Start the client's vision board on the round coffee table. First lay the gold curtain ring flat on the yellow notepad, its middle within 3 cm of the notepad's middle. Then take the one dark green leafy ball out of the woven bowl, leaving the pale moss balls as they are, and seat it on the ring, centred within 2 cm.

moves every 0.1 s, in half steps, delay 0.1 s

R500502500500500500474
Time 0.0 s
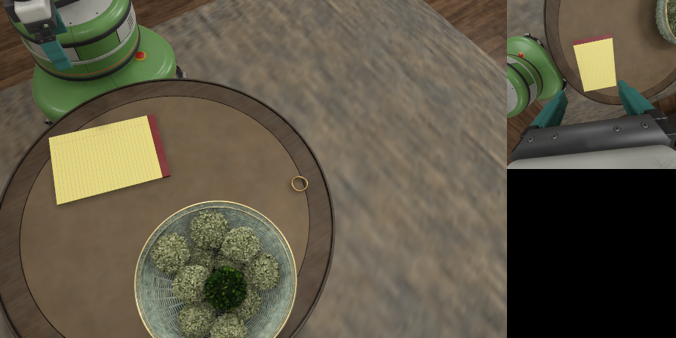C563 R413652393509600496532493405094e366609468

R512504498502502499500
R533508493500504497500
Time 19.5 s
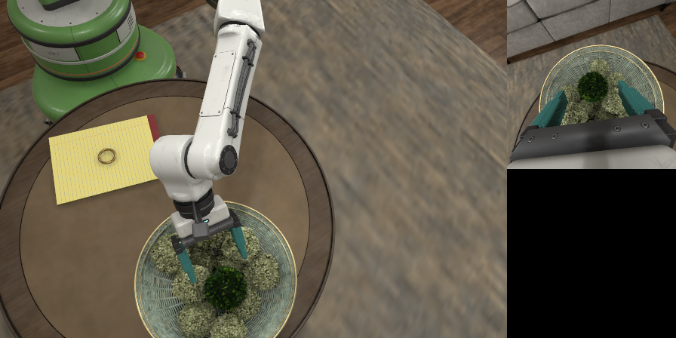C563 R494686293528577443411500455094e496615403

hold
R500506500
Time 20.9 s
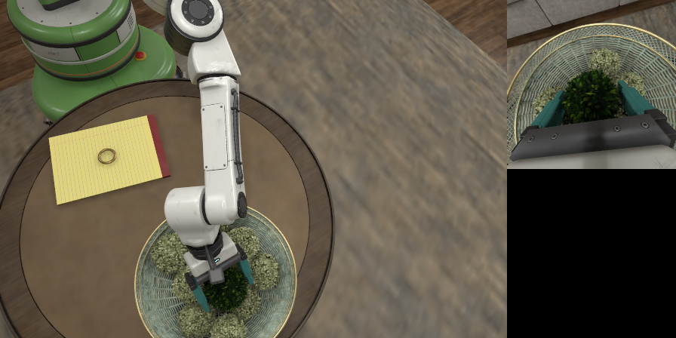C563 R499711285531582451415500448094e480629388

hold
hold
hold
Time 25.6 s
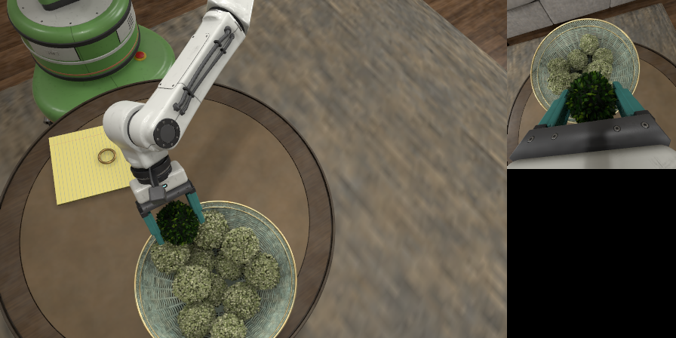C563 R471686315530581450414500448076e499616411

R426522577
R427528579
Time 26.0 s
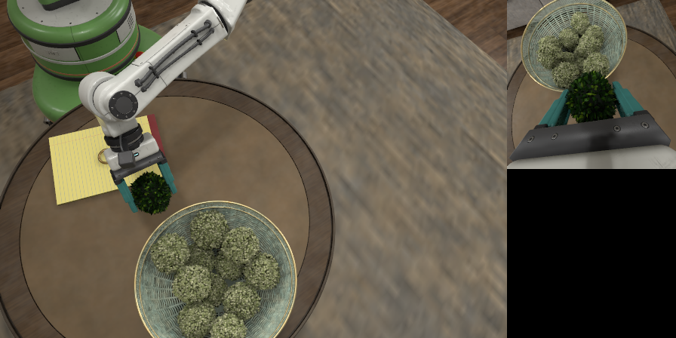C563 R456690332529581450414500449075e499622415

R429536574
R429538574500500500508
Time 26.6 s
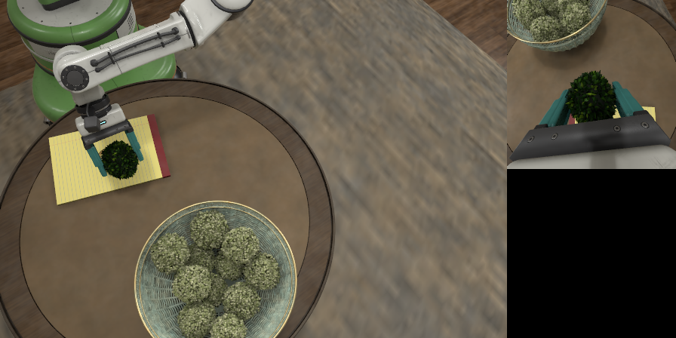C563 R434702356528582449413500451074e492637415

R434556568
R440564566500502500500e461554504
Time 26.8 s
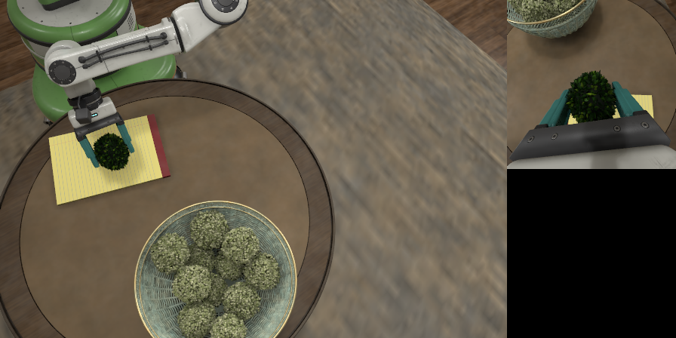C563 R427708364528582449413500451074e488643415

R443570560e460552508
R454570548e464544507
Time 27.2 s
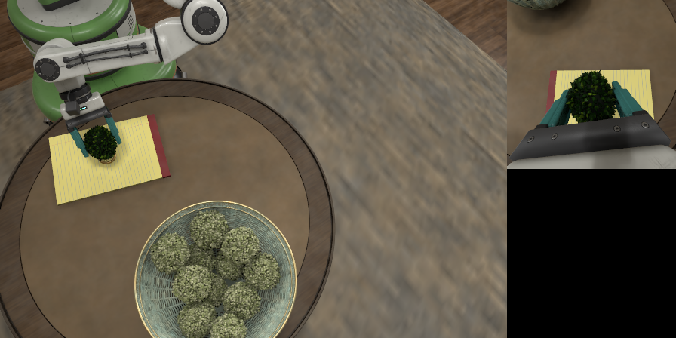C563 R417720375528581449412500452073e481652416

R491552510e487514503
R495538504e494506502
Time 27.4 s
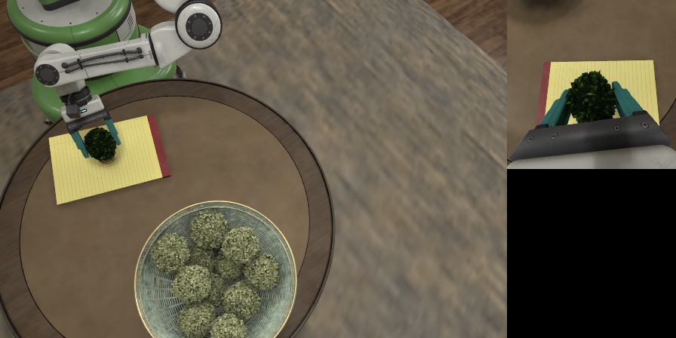C563 R415728377528582450412500452073e477656417

R498524501e498502501
R500512500
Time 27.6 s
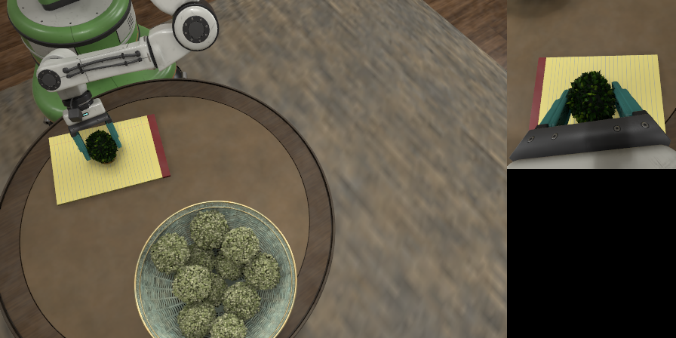C563 R414732378528582450412500452073e476657417

hold
hold
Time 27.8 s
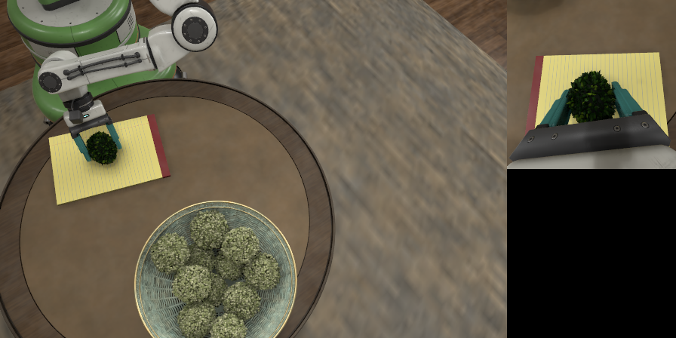C563 R414732378528582450412500452072e476657417

R500502500
hold
R500502500500500500508
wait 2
R500502500498500501522
hold
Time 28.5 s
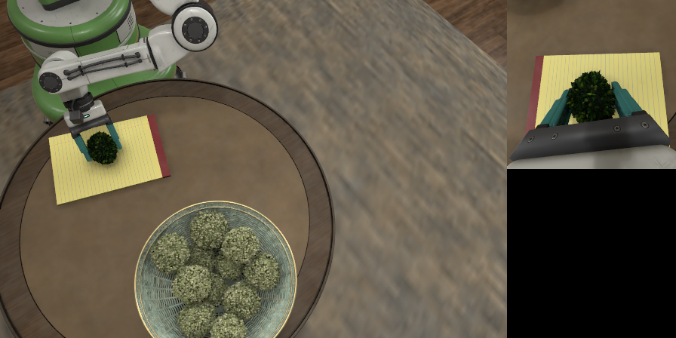C563 R414732378528582450412500452072e477657417

hold
hold
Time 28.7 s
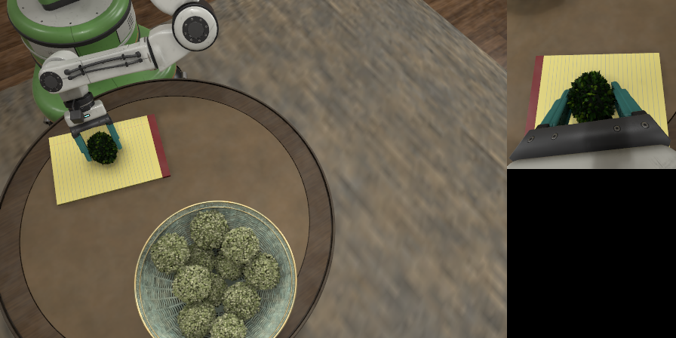C563 R414732378527582449412499452071e477657417

hold
hold
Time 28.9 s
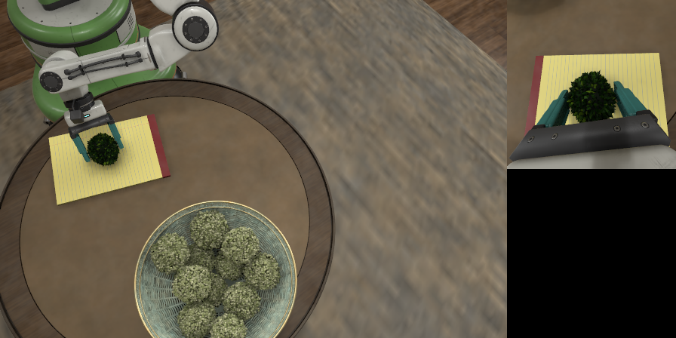C563 R414732378527582449412499452089e477657417

hold
hold
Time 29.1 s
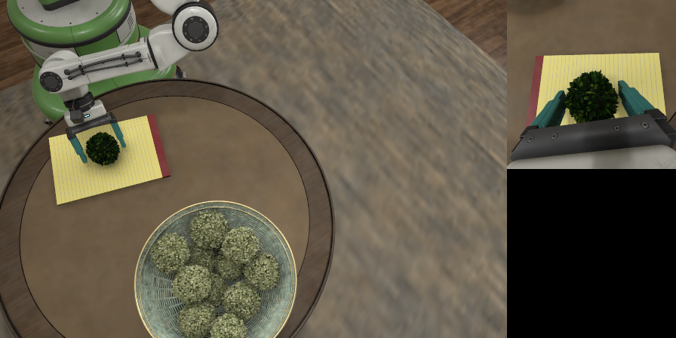C563 R414732378527582449412499452094e477657417

Re502490480
Re499478452
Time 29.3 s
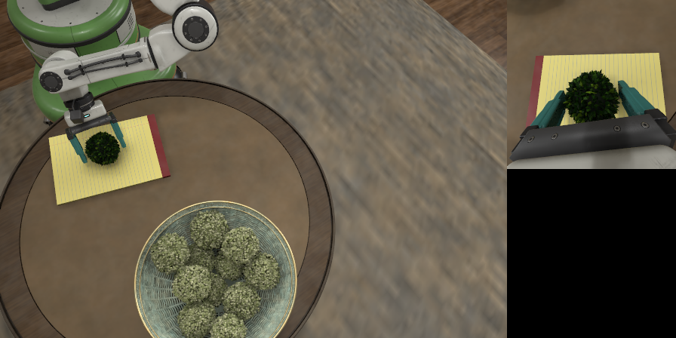C563 R414732378527582449412499452094e477656416

Re495468431
Re489464424
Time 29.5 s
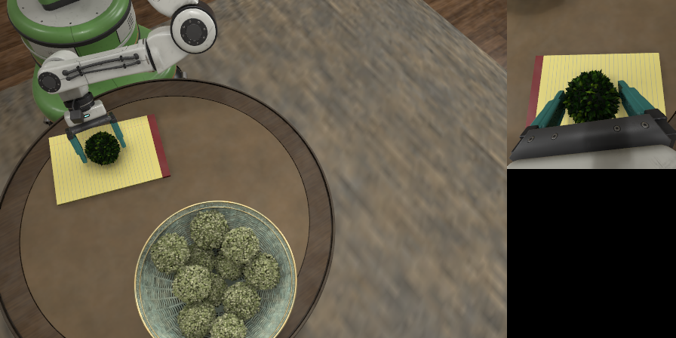C563 R414732378527582449412499452094e476653409

Re484464425
Re477456410
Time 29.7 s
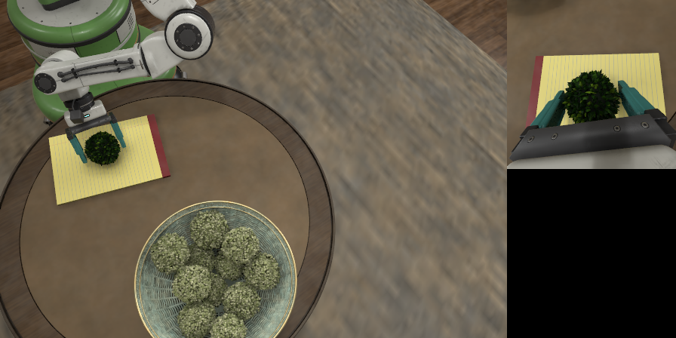C563 R415733378527582449413499452094e474650402

Re472456417
R500504500502500499500e470460429
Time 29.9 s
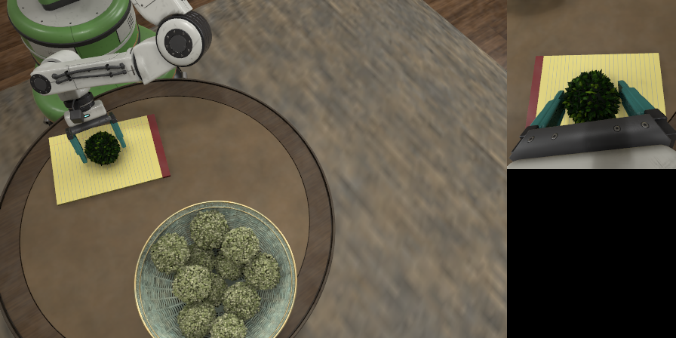C563 R414732378527582449412499452094e471646393

Re465460430
Re462460433
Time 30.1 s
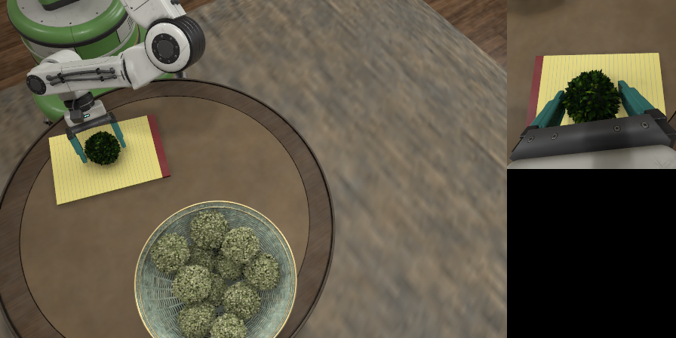C563 R414733378528582449412500452094e467643386

Re458460436
Re454460439
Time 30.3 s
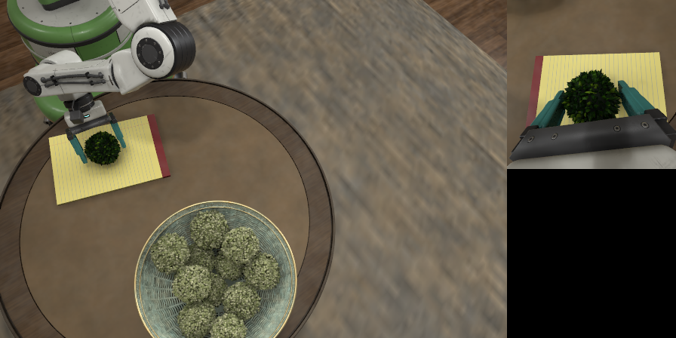C563 R414733378527582449412500452094e462639380

Re449460441
Re447460445
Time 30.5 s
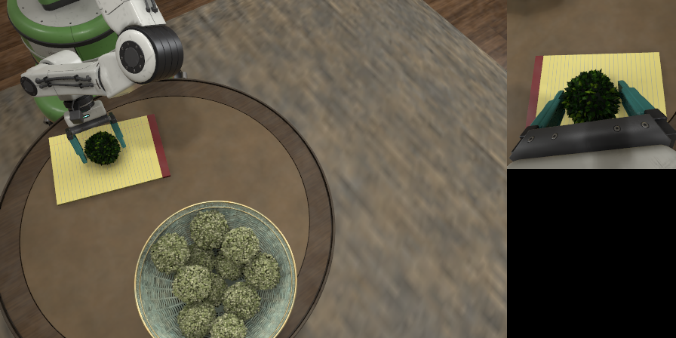C563 R414733378528582449412500452094e456636374

R498500501e448462453
R495490507e467472470
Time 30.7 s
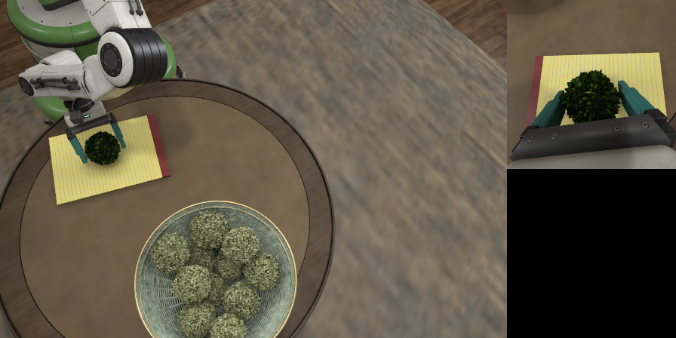C563 R414733378527582449412500452094e450633369

R493478514
R488462523
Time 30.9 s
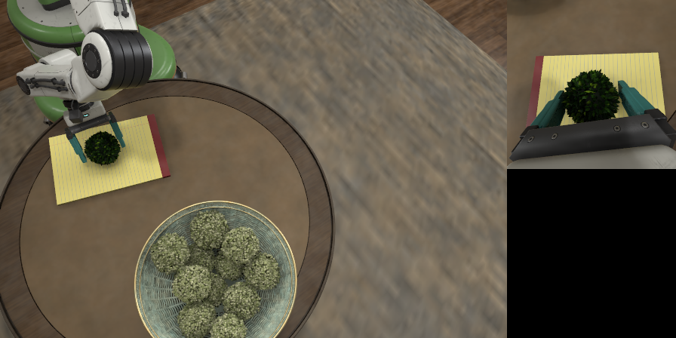C563 R414731379527582449412500452094e448632368

R483448530
R480432535
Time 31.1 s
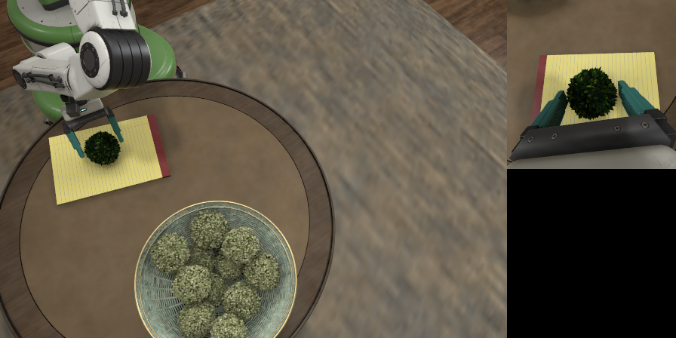C563 R412726381528582450412500452094e448631367

R476424540
R478426539
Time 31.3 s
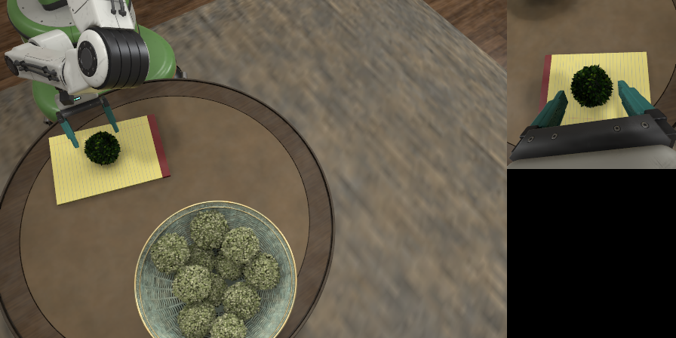C563 R411720384527582450412500452094e448630367

R481436534
R485448526
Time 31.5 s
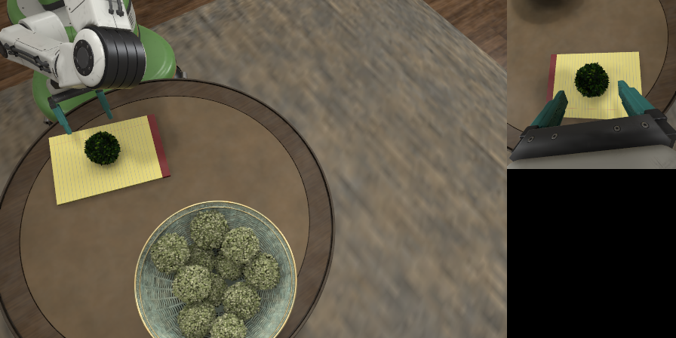C563 R408710390527582450412500452094e446629366

R488460520
R493480511
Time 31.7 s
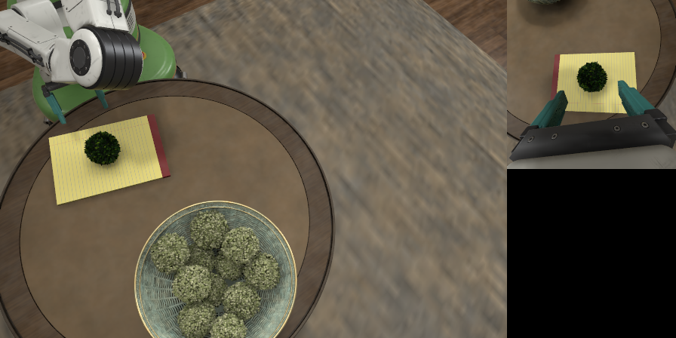C563 R407704392527582450412500452094e444629365

R497496503
R500502500
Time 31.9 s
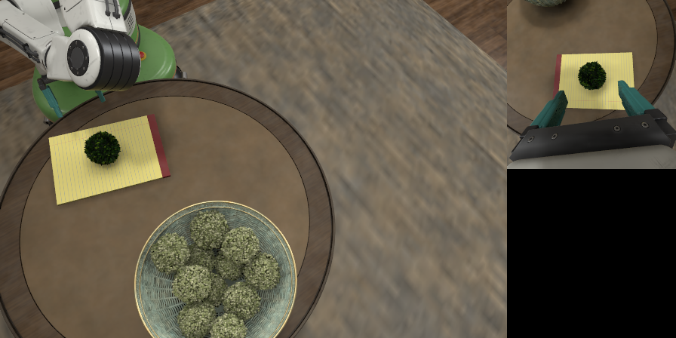C563 R406703393528582450412500452094e444630365

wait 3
R498504501
hold
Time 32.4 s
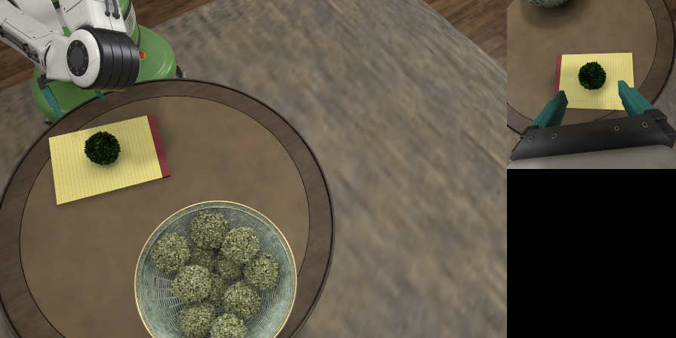C563 R406703393528582450412500452094e444630365

hold
R500502500
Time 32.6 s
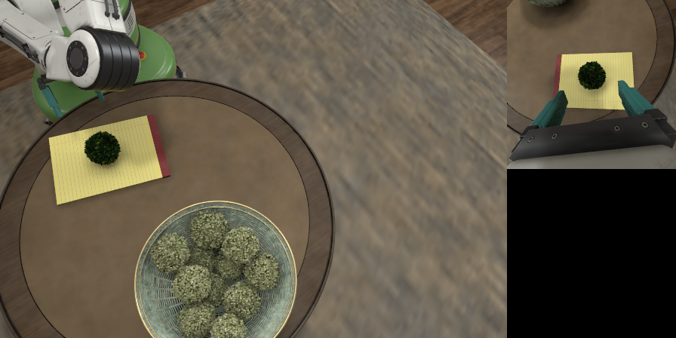C563 R406703393528582450412500452094e444630365

hold
hold
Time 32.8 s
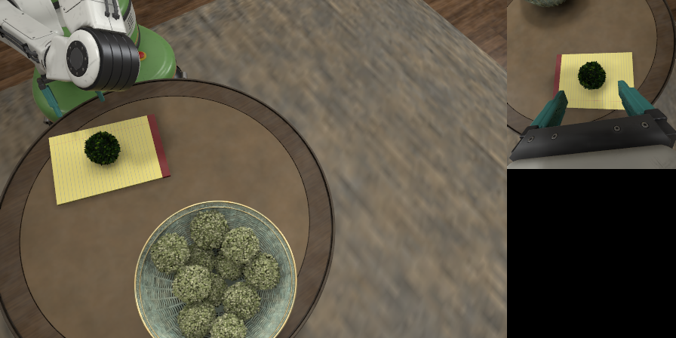C563 R406703393528582450412500452094e444630365

hold
hold
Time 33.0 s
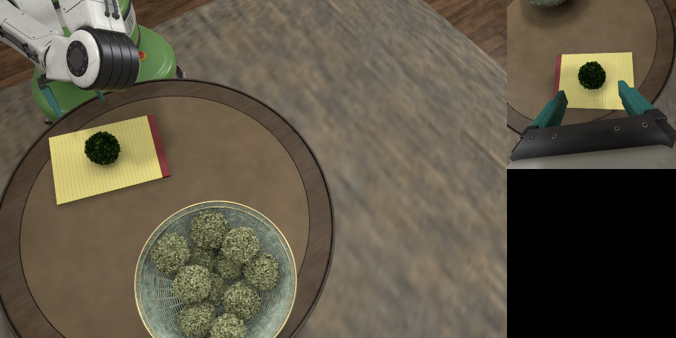C563 R406703393528582450412500452094e444630365

hold
hold
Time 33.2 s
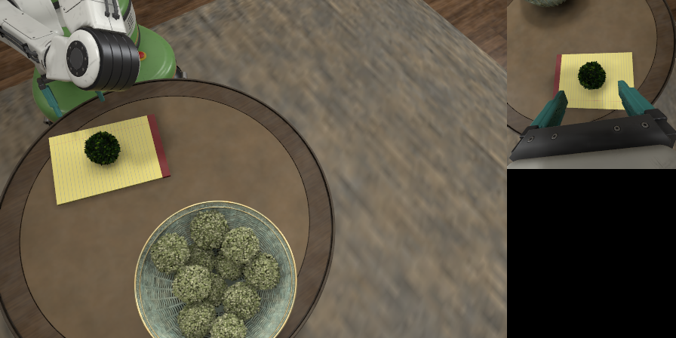C563 R406703393528582450412500452094e444630365

done
